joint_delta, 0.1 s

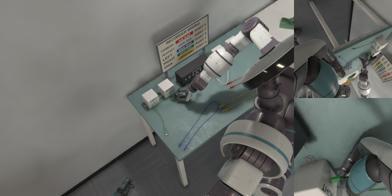R joints 73 57 -107 103 12 -27 -93, 672 -259 45, 94 26 -21, -25 13 -96, 0, tips 18 51 152, 25 71 155, 9 56 78. L joints 34 66 -46 71 152 -86 63, 537 434 216, -4 -91 41, -3 41 91, 11, tips 21 -36 153, 23 -80 155, 9 -54 93. Torso joints 552. Base. Camera -31 666 1560, 45 -43 -79, -83 -52 -19

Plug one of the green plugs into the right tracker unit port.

R471505532484461530528501t505511496i503483494m500500501 L501498499497499499501499t500499500m500500500 B500500500
